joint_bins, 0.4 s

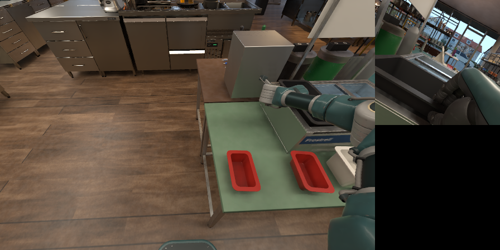R joints 92 47 -120 67 -150 82 -55, 669 -530 189, 27 -52 -81, 9 -82 56, 0, tips 14 37 124, 20 54 125, 4 50 125, -12 48 122, -27 54 109. Torso joints 704. Base. Head -2 49. Camera 133 -8 643, 66 -2 -75, -3 -100 0

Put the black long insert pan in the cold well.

129 128 129 128 129 128 127 4 129 110 135 129 140 133 128 131 129 127 131 129 128 128 128 128 128 128 128 128 128
